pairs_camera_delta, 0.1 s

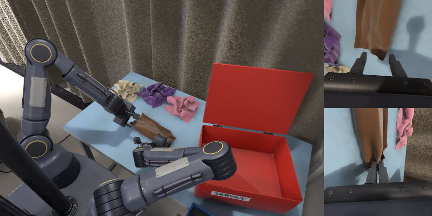R 23 165 1003, 45 -12 89, 30 -92 -27, 4. L -156 65 1067, 22 38 90, -48 85 -23, 51. Base. Camera 868, 0 -70 -72

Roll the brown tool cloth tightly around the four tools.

R: position x=+0 y=+0 z=+0 rotation rx=+0.1 ry=+0.0 rz=+0.0 grip=-2 | L: position x=+2 y=-3 z=+2 rotation rx=-8.2 ry=-3.6 rz=+3.8 grip=+4 | base forward=+0 left=+0 turn_left=+0.0
